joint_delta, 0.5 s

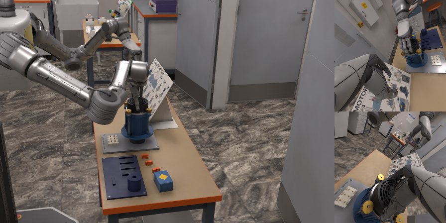R joints 55 39 -59 111 73 -60 -10, 573 4 217, 1 2 -100, 10 99 2, 94, tips 9 -6 134, 25 103 135, 7 105 135, -11 103 131. L joints 29 38 -6 121 64 -97 -6, 589 253 306, 0 -1 -100, -62 78 0, 26, tips 14 -22 134, 16 -80 135, 7 -47 80, -11 -43 71. Torso joints 854. Base. Camera 335 -1644 963, 21 88 -43, 98 -22 4

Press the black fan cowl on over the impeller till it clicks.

R496495496492496505494484t501539502i498476500m500485500r500495500 L501500499497500501499499t500500500i500501500m500500499r500500500 B500500500
